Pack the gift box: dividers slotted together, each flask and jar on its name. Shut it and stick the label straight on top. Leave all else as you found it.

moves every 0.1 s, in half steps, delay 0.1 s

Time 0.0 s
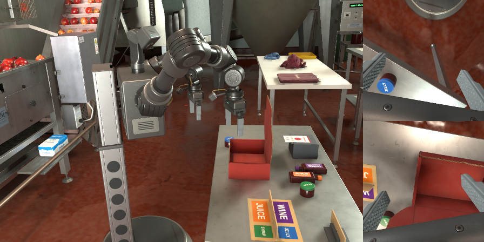C520 R546627558500600499476501597110e501539517 L511641650500600500476500597110e515552709

hold
R500496500 L500496500
R500486500e500488500 L500486500e500486500
R500472500e500472500 L500472500e500472500
R499460502e500458500 L500460500e500460500
R498450501e498452501 L498450499e498452501
R498444499e496450501 L500444500e498448501
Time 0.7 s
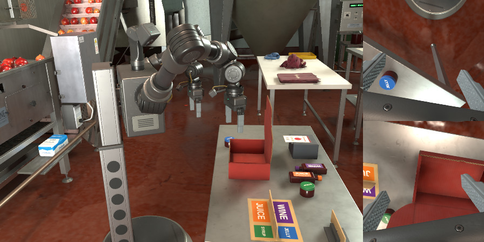C520 R546622558500600499476501597110e501534518 L511636650500600500476500597110e515548709

R500444500e496448501 L500444500e498448501
R500450500e500452500 L499452502e499452502
R500454500e500454500 L499454502e500454500
R500454500e500454500 L499454502e500454500
R500454500e500454500 L500454500e500454500
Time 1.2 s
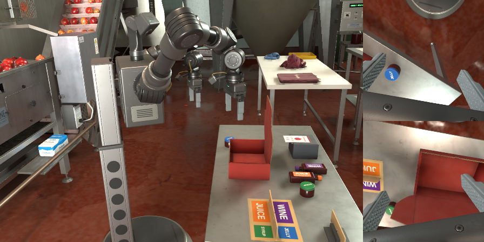C520 R546609558500600499476501597110e500522518 L511624650500600500476500597110e514535709

R499454502e500454500 L500454500e500454500
R499454502e502454501 L500454500e500454500
R500454500e500454500 L500454500e500454500
R500456500e501456498 L500456500e502456501
R500456500e500456500 L500456500e502456501
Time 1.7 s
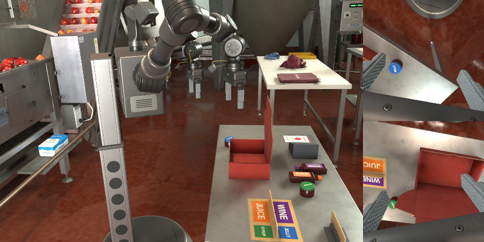C520 R546598558500600499476501597110e500511518 L511612650500600500476500597110e514524709

R500456500e502456501 L498458499e500456500
R500458500e502456501 L498460501e502458499
R500468500e507460498 L499468502e505464497
R499480502e505474497 L500480500e505476497
R500494500
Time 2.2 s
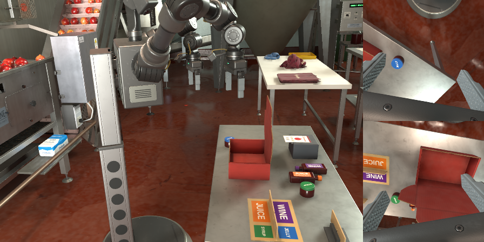C520 R546588558500600499476501597110e501501518 L511603650500600500476500597110e515514709

hold
hold
hold
hold
B500500498
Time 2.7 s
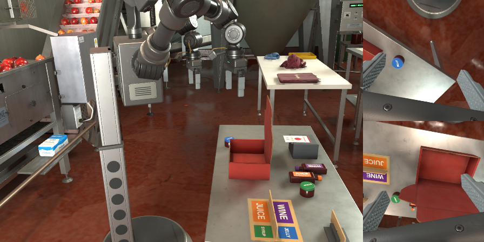C520 R546588558500600499476501597110e501500517 L511602649500600500476500597110e515513708

B500500492
B500500483
B500500473
R497500497 L499498498 B500500465
B500500456
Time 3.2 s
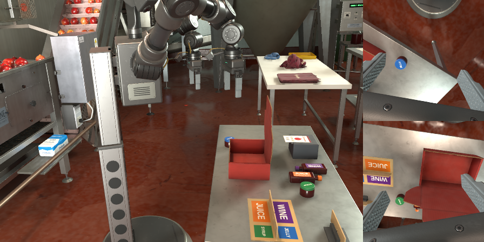C520 R543587554500600499480501598110e496500515 L511602646500600500480500598110e518513705

B500500449
R498498499 B500500441
B500500436
B500500430
L499500498 B500500424
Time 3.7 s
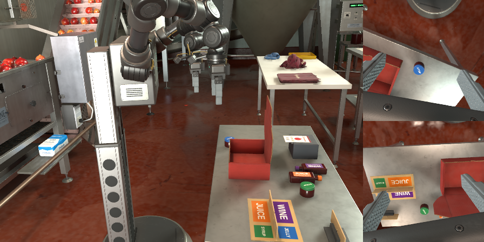C520 R525587534500600499499501600110e471500505 L511602631500600500499500600110e529513687

R499500498 B500500420
B500500418
R498498499 B500500416
B500500414
B500500414
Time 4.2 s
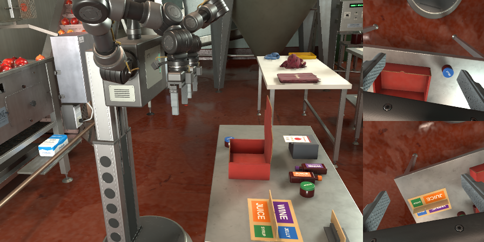C520 R491588512500600499528501596110e431500499 L506602608500600500528500596110e539513657

B500500415
B500500418
R499500502 B500500419
B500500423
B500500429
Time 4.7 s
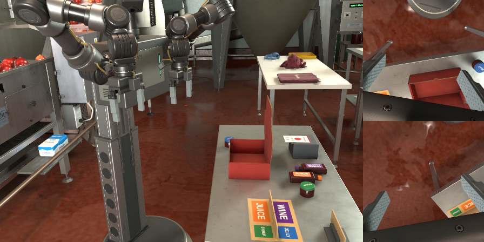C520 R446587500500600499558501582110e382500508 L492602586500600500558500582110e539513618

B500500434
B500500440
B500500448
B500500455
R504500501 B500500464
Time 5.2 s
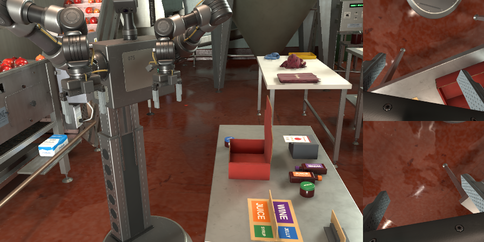C520 R418587500500600499573501568110e360500519 L480602575500600500573500568110e534513600

L503500503 B500500472
B500500482
B500500490
R504498499 B504500497
B515500500
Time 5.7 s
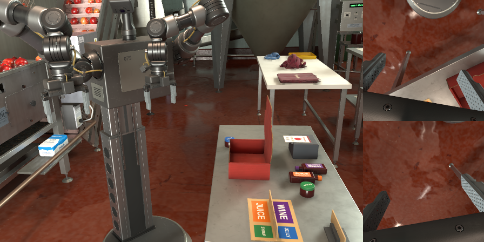C520 R406587502500600499579501561110e350500526 L475602571500600500579500561110e530513591

B530500501
B544500500
L510504488 B554500500
B560500500
B562500500
